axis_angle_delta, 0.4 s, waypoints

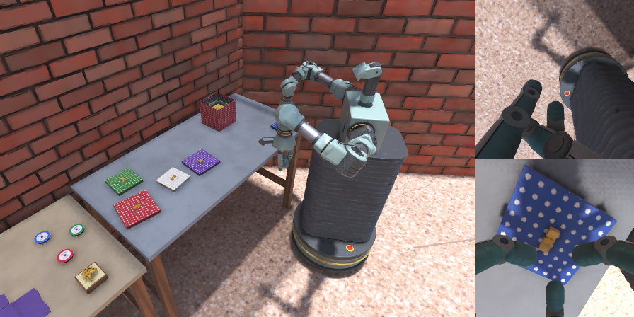R 408 -228 878, 0 0 -100, -73 68 0, 36, tips 0 -26 132, 22 13 132, -22 13 132. L 402 422 1085, 0 0 -100, 69 -72 0, 32, tips 0 -34 130, 16 -14 157, -15 -7 155. Base. Camera 409 1422 1936, 14 -75 -64, -98 -17 -1

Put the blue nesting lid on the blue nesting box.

right position: 0.0 -0.1 -4.2; rotation: -0.04 0.01 1.00 0.5; gripper: 3.6; thumb: 0.0 0.0 0.0; index: 0.0 0.0 0.0; middle: 0.0 0.0 0.0
left position: 0.0 0.0 0.0; rotation: 0.91 -0.42 -0.01 0.1; gripper: 3.2; thumb: 0.0 0.0 0.0; index: 0.0 0.0 0.0; middle: 0.0 0.0 0.0
base: 0.0 0.0 0.0
